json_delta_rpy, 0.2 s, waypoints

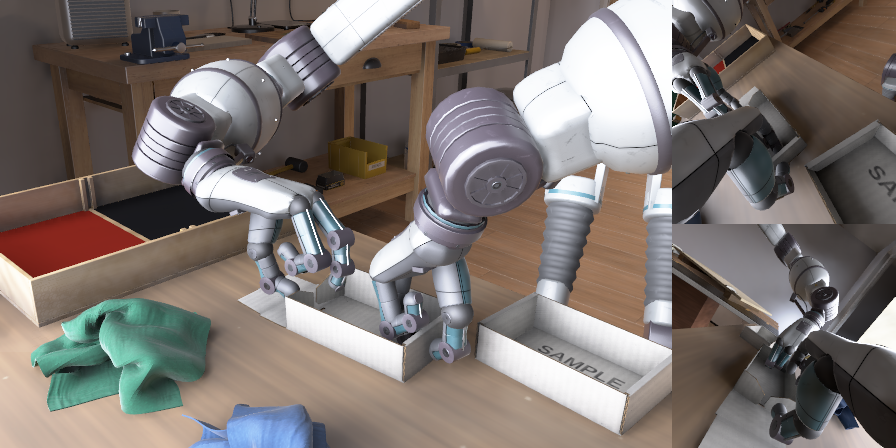R 635 -314 44, 15 45 -88, 23 85 47, 36, tips 23 19 141, 23 97 142, 9 54 93. L 655 -173 4, 10 20 -97, 44 87 23, 0, tips 25 -44 133, 28 -69 133, 8 -56 78. Camera 1245 -22 401, -85 -37 -38, -40 92 0

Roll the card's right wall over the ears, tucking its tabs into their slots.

{"right": {"position": {"x": -21.7, "y": -29.3, "z": -5.2}, "rotation": {"roll": -9.0, "pitch": 3.2, "yaw": -0.3}, "thumb": {"thumb_x": -1.0, "thumb_y": 0.0, "thumb_z": 0.0}, "middle": {"middle_x": 0.0, "middle_y": 0.0, "middle_z": -0.1}}, "left": {"position": {"x": 0.4, "y": 3.2, "z": -9.0}, "rotation": {"roll": 0.5, "pitch": 0.0, "yaw": -0.2}, "thumb": {"thumb_x": 0.8, "thumb_y": -14.9, "thumb_z": -7.1}, "index": {"index_x": 1.9, "index_y": 9.8, "index_z": -4.8}, "middle": {"middle_x": 0.1, "middle_y": 1.1, "middle_z": 1.8}}}
